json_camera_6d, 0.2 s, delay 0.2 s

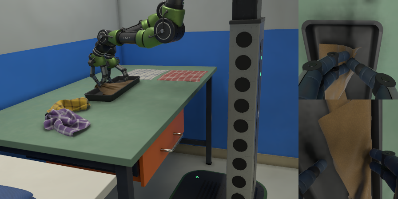R -173 -106 1680, 42 90 10, 82 -34 -46, 69, tips 0 -44 145, 12 43 146, -12 43 146. L -252 -86 1476, 6 96 28, -93 -5 37, 0, tips 0 6 145, 12 -6 147, -12 -5 147. Base. Camera 1204, -5 -96 -28
{"right": {"position": [-0.173, -0.106, 1.680], "rotation": [0.379, -0.277, 0.883, 0.823, -0.336, -0.458], "gripper": 0.069, "thumb": [0.000, -0.044, 0.145], "index": [0.012, 0.043, 0.146], "middle": [-0.012, 0.043, 0.146]}, "left": {"position": [-0.252, -0.086, 1.476], "rotation": [-0.366, 0.286, -0.886, -0.929, -0.053, 0.367], "gripper": 0.000, "thumb": [0.000, 0.006, 0.145], "index": [0.012, -0.006, 0.147], "middle": [-0.012, -0.005, 0.147]}, "base": [0.000, 0.000, 0.000]}

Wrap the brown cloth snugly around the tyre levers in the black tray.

{"right": {"position": [-0.177, -0.101, 1.669], "rotation": [0.379, -0.276, 0.883, 0.823, -0.335, -0.458], "gripper": 0.070, "thumb": [0.000, -0.044, 0.145], "index": [0.012, 0.043, 0.146], "middle": [-0.012, 0.043, 0.146]}, "left": {"position": [-0.252, -0.092, 1.465], "rotation": [-0.366, 0.284, -0.886, -0.929, -0.052, 0.367], "gripper": 0.000, "thumb": [0.000, -0.010, 0.138], "index": [0.012, 0.008, 0.141], "middle": [-0.012, 0.008, 0.141]}, "base": [0.000, 0.000, 0.000]}
